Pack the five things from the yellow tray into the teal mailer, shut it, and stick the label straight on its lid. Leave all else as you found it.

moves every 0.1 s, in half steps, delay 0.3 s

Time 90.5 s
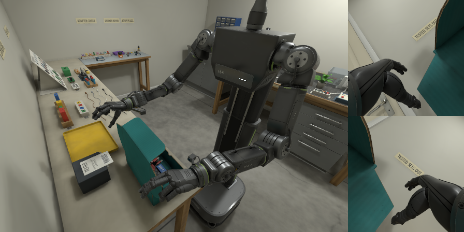C535 R430600384447557438463418457075t512495604i520583605m506583605r491533556l482532550e504597483 L490600307427557462551582526075t513504605i520417605m505417606r492466556l482467550e600603362

L504498499
R502498501
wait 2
R510498495500504500500 L490500505500504500500
R517498491500506500500 L478500510500506500500
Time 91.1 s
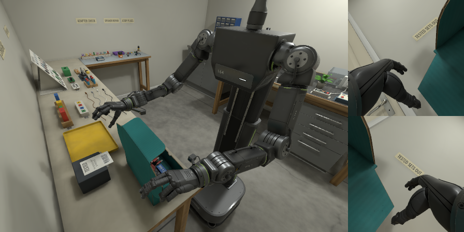C535 R430600384447557438463418456075t512495604i520583605m506583605r491533556l482532550e503597483 L490600307427557462551582526075t513504605i520417605m505417606r492466556l482467550e600603362

R522498488 L478498516
R524500490 L488498519
R526500495 L498498522500502500500
R527498500 L505498525
R530498503 L510498528
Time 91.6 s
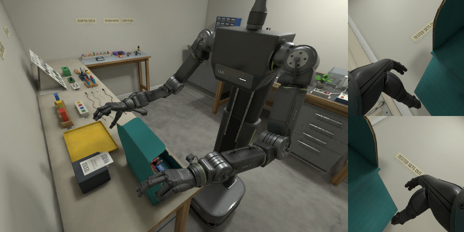C535 R432600383445557439462418457075t512495604i520583605m506583605r491533556l482532550e505598482 L488600308426557464552582525075t513504605i520417605m505417606r492466556l482467550e599602361

R534498504500498500500e511504514 L514498531502502501500
R538498507t506500501e514504517 L517498534t506500500
R541498508498498499500t510501501e515506519 L520498537502502501500t509499501
R546500506497494495500t512502502e512504522 L518500543504506501500t511498501
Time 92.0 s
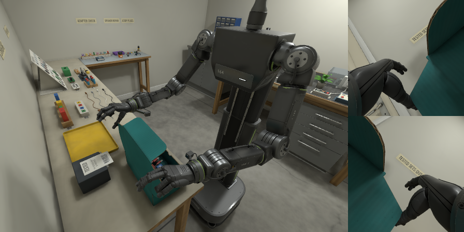C535 R435600382445558439462418457076t508495604i520583605m506583605r491533556l482532550e508600482 L488600311426557464552582524075t508505604i520417605m505417606r492466556l482467550e600603363

R549500502498490493500t513503502 L516502544508510500500t512498501
R549502496499488489500t511503501 L509504547511512499500t511498501
R548502487500486487500 L502504549511514497500
R546502478505484485500 L493504550513516491500
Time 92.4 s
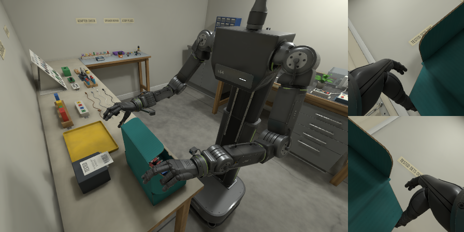C535 R440600384446558439462418456077t507494604i520583605m506583605r491533556l482532550e510600486 L490600316426558466553582523076t507506604i520417605m505417606r492466556l482467550e604605366

R542502471510482482500 L486504548515518486500t503500500
R534504469516480480500t501500500 L479502542515520479500
R526504468518478480500 L477504535513522477500t501500500
R521504471520480481500t501500500 L477502527513520477500t501500500
